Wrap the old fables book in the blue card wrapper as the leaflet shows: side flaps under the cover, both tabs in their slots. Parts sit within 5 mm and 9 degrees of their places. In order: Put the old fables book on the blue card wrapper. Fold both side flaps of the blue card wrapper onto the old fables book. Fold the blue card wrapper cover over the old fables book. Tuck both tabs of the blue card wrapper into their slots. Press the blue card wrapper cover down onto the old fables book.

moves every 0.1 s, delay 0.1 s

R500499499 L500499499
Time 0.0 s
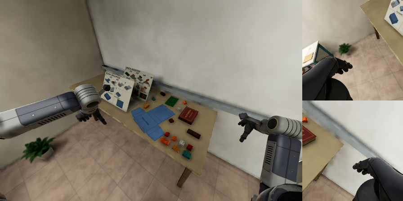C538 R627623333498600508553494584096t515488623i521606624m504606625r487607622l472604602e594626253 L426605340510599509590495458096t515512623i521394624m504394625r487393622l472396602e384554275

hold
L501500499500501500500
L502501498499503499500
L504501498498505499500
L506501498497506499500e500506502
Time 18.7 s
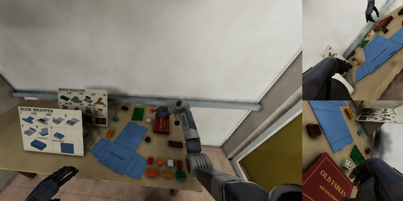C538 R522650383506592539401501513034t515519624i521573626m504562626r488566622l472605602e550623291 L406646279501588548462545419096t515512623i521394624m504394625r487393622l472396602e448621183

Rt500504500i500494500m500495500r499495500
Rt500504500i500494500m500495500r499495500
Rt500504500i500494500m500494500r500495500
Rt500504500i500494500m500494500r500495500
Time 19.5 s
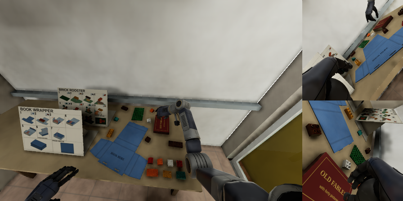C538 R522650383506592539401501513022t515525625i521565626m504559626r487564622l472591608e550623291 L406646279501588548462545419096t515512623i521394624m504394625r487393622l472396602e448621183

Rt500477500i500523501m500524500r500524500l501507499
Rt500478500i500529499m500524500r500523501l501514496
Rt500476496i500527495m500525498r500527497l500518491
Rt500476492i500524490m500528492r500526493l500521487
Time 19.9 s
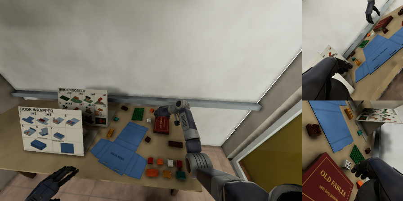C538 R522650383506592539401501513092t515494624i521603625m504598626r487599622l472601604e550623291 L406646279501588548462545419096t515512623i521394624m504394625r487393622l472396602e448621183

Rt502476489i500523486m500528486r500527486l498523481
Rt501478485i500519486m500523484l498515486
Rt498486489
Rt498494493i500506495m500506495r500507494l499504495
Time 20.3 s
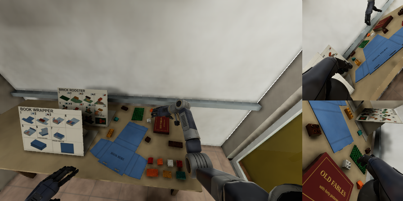C538 R522650383506592539401501513096t517467611i521626610m504627611r487625609l470622587e550623291 L406646279501588548462545419096t515512623i521394624m504394625r487393622l472396602e448621183

Rt499500499i500501500m500500501r500503498l500500499
R501504499t500503502i500499500m500501500r500498502l501498503
R501511499t500507505i500496503m500498501
R501519499t500503503i500496503m500496503
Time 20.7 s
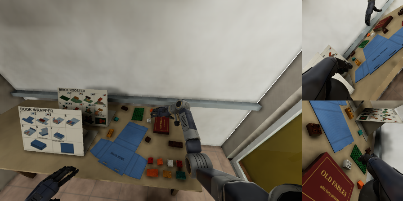C538 R522652383506592539401501513096t515467609i521627609m504630609r487626609l471621588e550624290 L406646279501588548462545419096t515512623i521394624m504394625r487393622l472396602e448621183

R500525499t500504502i500498501m500498501
R500528498t500511506i500494503m500496502
R501528499t500501500i499500500m500499500
R501525499500501500500t500504502i500498502m500498501
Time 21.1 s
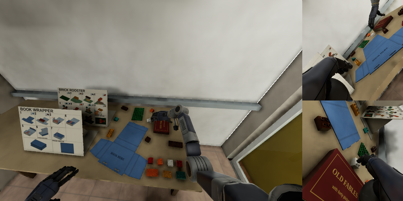C538 R522662383506592539401501513096t515475614i521622612m504626611r487625609l471621588e550625288 L406646279501588548462545419096t515512623i521394624m504394625r487393622l472396602e448621183

R501518499t500508505i500495503m500497502
R500510499t500509505
Rt501496498i500503499m500502500r500496503l501497504
R499504499500499501500t502493496m500502500r500501500l500501500
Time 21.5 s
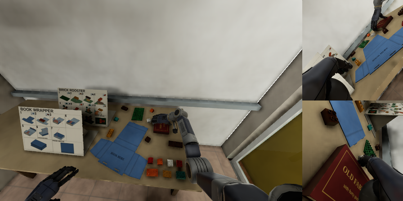C538 R522669383507592539401501515096t513475615i521618614m504623613r487625609l471621588e550626288 L406646279501588548462545419096t515512623i521394624m504394625r487393622l472396602e448621184

Rt503492496r500501499l500501499
Ri500500501r500499500l500499500
Rt501499499i500495504m500495504r500494504l501496504
Ri500494504r500496504l501497503
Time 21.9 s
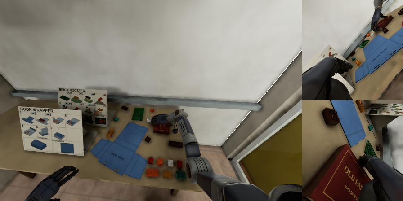C538 R522670383506592539401501514096t514466610i521622614m504624614r487622611l471618591e550626287 L406646279501588548462545419096t515512623i521394624m504394625r487393622l472396602e448621183

Ri500493505m500495504r500496503l500498502
Ri500494504m500495504r500495503l500497503
R500500499i500499500m500495504r500495504l500497503
Ri500500499m500495503r500496503l500496503
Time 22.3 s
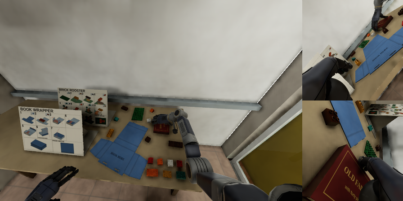C538 R522669383505592539401500514096t514466609i521618618m504618619r487617615l472616594e550626287 L406646279501588548462545419096t515512623i521394624m504394625r487393622l472396602e448621183

Rm500494503r500495503l500495504
Rm500494503r500494503l500495504
Rm500495503r500495503l500495504
Rt501505504i500498501m500499500r500499500l500498502
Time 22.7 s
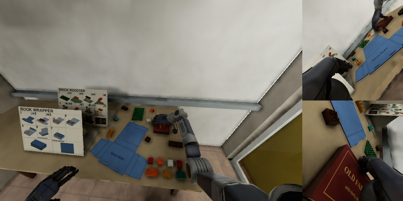C538 R522670383506592539401500514096t514466609i521618616m504612623r487612619l472610599e550626287 L406646279501588548462545419096t515512623i521394624m504394625r487393622l472396602e448621183

Rt501515509i500492504m500495500r500497501
Rt502525512i500486505m500492500r500496501
Rt502525510i500486505m500490501r500495502
Rt501523508i500482506m500485503r500494502l500498501
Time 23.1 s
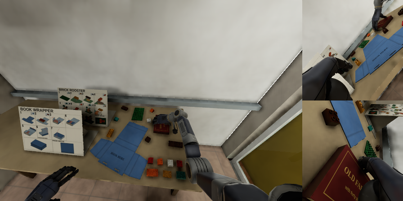C538 R522670383505592539401500514096t515477617i521613618m504610622r487610620l472608600e550626287 L406646279501588548462545419096t515512623i521394624m504394625r487393622l472396602e448621183

R501498499t501525507i500483506m500484503r500493502l500496502
R501496499i500483506m500484503r500493502
R501491499t499523506
R500483500
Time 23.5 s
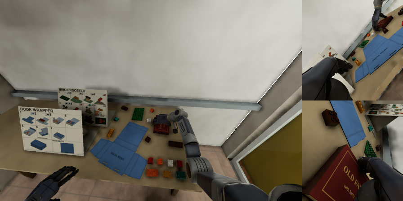C538 R522668382506592538401501514096t519480619i521614619m504610624r487610620l473601604e550626287 L406646279501588548462545419096t515512623i521394624m504394625r487393622l472396602e448620183

R500475500t494522505i500481506r501493502
R500468499
R500464499t492520504r501492502
R500462499
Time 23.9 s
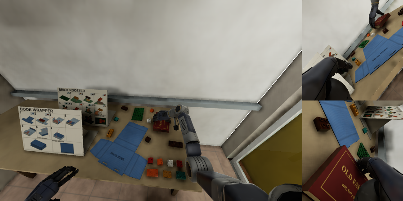C538 R522658383505592539401500514096t518481620i521613619m504611624r487610620l473600604e550625288 L406646279501588548462545419096t515512623i521394624m504394625r487393622l472396602e448620183

R501464499t491519504m501482503r501491502
R501467499
R500474499
R500482499t493518504
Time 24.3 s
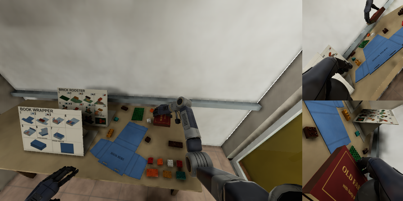C538 R522642383506592539401500514096t515481619i521613619m505611625r488609620l473600604e551622292 L406646279501588548462545419096t515512623i521394624m504394625r487393622l472396602e448620183

R500490499
hold
Rt495517504m499481502r501494502
hold
hold
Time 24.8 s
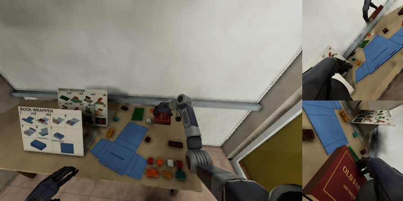C538 R522640383506592539401500514096t514480619i521612619m506611625r488608620l473601604e551621293 L406646279501588548462545419096t515512623i521394624m504394625r487393622l472396602e448620183

Rt495516504r501493502 B500503497
B498511490
Rt496516504m498481502r501492502 B497523481
B496534472
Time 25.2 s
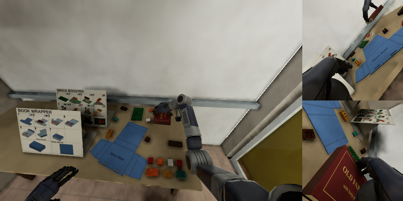C538 R521641383505592539401500514096t514479619i521612620m506611625r488608620l472601604e550621293 L405645278501588548462545419096t515512623i521394624m504394625r487393622l472396602e448620182

B495543464
Rt497516504r501491503 B494551457
B494557452
Ri500482506m498480502r502490503 B494560449
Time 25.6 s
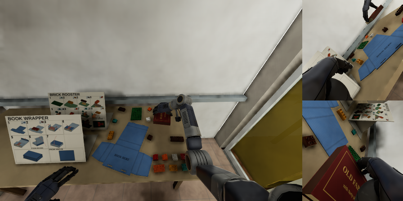C538 R521640383505592539401500514096t515479619i521612620m505610625r487607621l472601604e552621295 L406645279501588548462545419096t515512623i521394624m504394625r487393622l472396602e451621183

Rr502489503 B495562447
B495562447
B494559449
Ri500480505r501494501 B494555453
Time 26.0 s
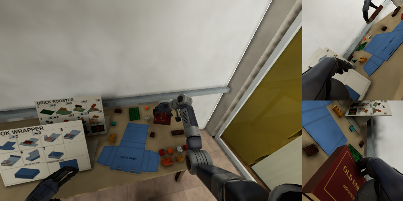C538 R522640383506592539401500514096t516479619i521613620m505610625r488603623l472601604e553621295 L406646279501588548462545419096t515512623i521394624m504394625r487393622l472396602e452621183

B495549458
B496541465
Rr501496501 B496531473
B497520482
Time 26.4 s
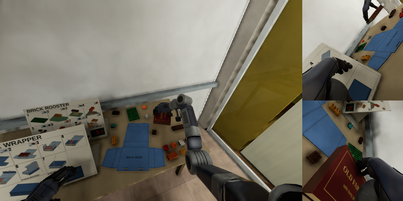C538 R522640383506592539401500514096t516479619i521612620m505610625r488603622l472601604e553621294 L406646279501588548462545419096t515512623i521394624m504394625r487393622l472396602e451621183

B499509492
hold
R502498499
hold
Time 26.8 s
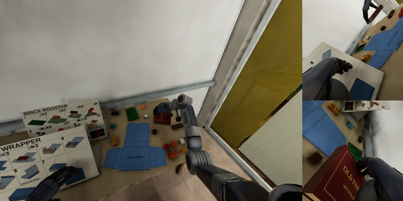C538 R522641383505592539401500514096t516479619i521612620m505610625r488603622l472601604e551621293 L406645279501588548462545419096t515512623i521394624m504394625r487393622l472396602e448620183

hold
R491498488500502500500
R483500477500506500500t494517504m499479502r502495501
R477502468500510500500
